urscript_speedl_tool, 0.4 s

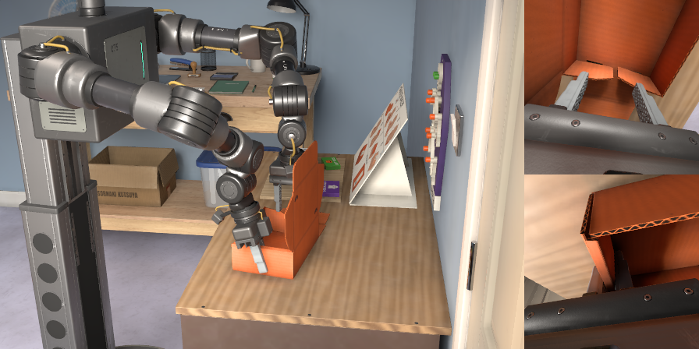R -10 761 1381, 28 95 -10, 30 1 95, 10. L 67 709 1592, 1 100 -1, -95 1 32, 66. Base. Camera 785, -1 36 93, 100 2 0

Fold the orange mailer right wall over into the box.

speedl(in_tool([0.001, 0.001, 0.007, 0.01, -0.01, 0.00]), a=5) # right
rq_move(239) # right
speedl(in_tool([0.001, -0.001, -0.024, 0.00, 0.00, 0.00]), a=5) # left
rq_move(100) # left
set_base([0.000, 0.000, 0.000])
